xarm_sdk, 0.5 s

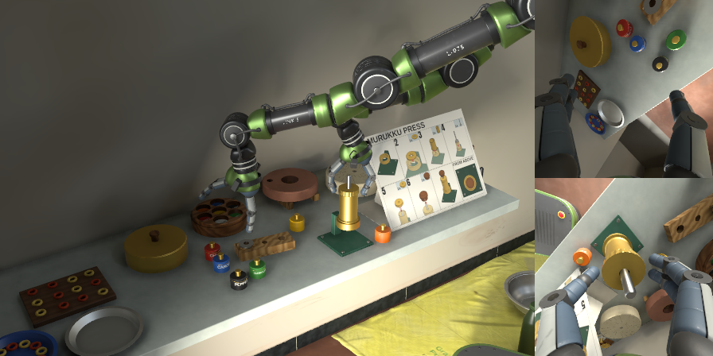R 530 154 189, 13 6 -99, 91 39 14, 68, tips 0 -44 145, 12 42 147, -12 42 146. L 733 485 240, 48 0 -88, -88 0 -48, 126, tips 0 75 145, 12 -74 147, -12 -74 147. Base. Camera -75 1693 1061, 44 -78 -45, -88 -48 -4
right.set_servo_cartesian([530.2, 153.7, 188.8, 171.7, -0.1, 113.0])
right.set_gripper_position(462)
right.move_thumb(0.0, -43.5, 145.5)
right.move_index(11.5, 42.1, 146.8)
right.move_middle(-11.5, 42.0, 146.5)
left.set_servo_cartesian([732.8, 484.6, 239.7, -151.5, -0.1, -90.0])
left.set_gripper_position(850)
left.move_thumb(0.0, 75.2, 145.4)
left.move_index(11.5, -74.1, 146.5)
left.move_middle(-11.5, -74.1, 146.5)
base.move(0.0, 0.0, 0.0)

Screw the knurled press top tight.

right.set_servo_cartesian([530.7, 151.9, 189.1, 172.0, -0.1, 183.0])
right.move_thumb(0.0, -43.3, 145.5)
right.move_middle(-11.5, 42.4, 146.5)
left.set_servo_cartesian([732.4, 484.3, 239.9, -151.5, -0.1, -90.0])
base.move(0.0, -0.1, 0.0)
